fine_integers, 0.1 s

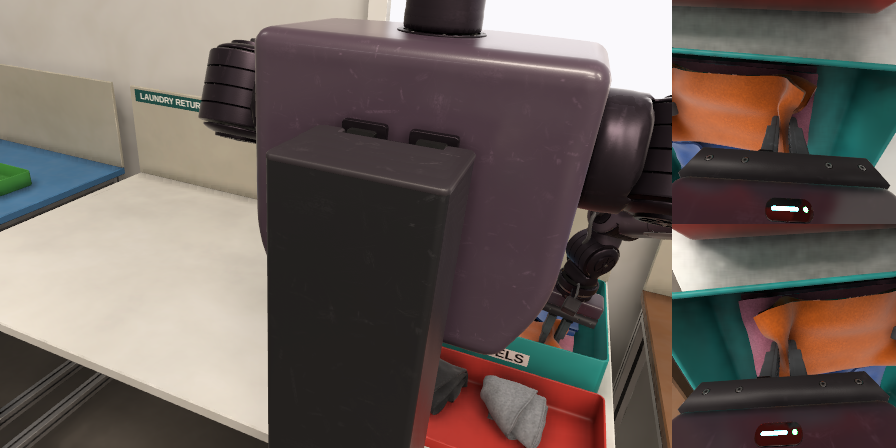R 481 -190 868, 5 13 -99, -1 99 13, 11. L 481 -2 869, 5 -13 -99, 1 99 -13, 12. Base. Camera -450 -121 1498, 83 35 -44, 41 -91 5
48109,-19032,86830,-84,30802,2019,1150,48106,-181,86915,117,30827,-2021,1157,0,0,0

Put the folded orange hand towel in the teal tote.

48676,-19470,86944,30,30843,1766,616,48727,228,86832,46,30826,-1799,679,0,1,-2
